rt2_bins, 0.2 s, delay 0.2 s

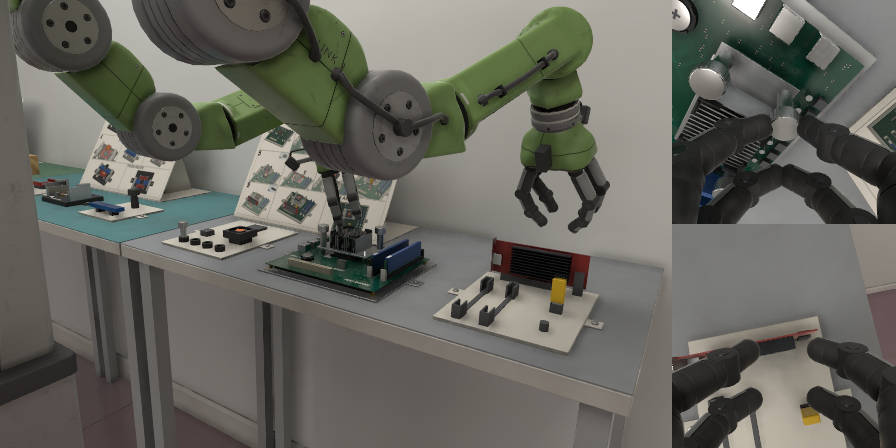R 568 -337 1020, 42 -7 -90, -17 -99 0, 30, tips 18 -23 147, 18 23 147, -18 23 147, -18 -23 147. L 573 47 961, 14 -22 -97, 84 55 0, 13, tips 19 15 145, 18 -14 147, -18 -6 145, -18 4 145. Base. Camera -232 -488 1192, 79 56 -25, 58 -82 1

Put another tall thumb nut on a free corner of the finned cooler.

0 128 128 128 128 128 128 195 128 128 128 128 128 128 128 128 128 128 128 128 122 129 128 128 128 38 254 128 128 128 128 128 128 128 128 128 128 128 128 128 128 128
